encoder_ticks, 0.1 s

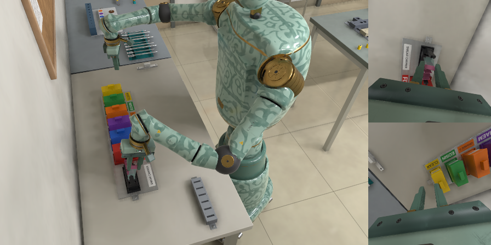R joints 73 49 -62 81 116 -121 83, 535 -360 180, 0 0 -100, 26 97 0, 24. L joints 53 26 -43 89 82 -122 -11, 565 207 127, 25 2 -97, 97 -1 25, 25. Torso joints 369. Base. Camera 591 909 1039, -21 -67 -71, -96 29 0
2882,2611,1341,2964,3364,671,2989,24,2656,2346,1561,3057,2979,657,1921,25,369,0,0,2048

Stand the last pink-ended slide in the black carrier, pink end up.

2882,2611,1341,2964,3364,671,2989,24,2641,2346,1562,3052,2950,687,1900,22,369,0,0,2048
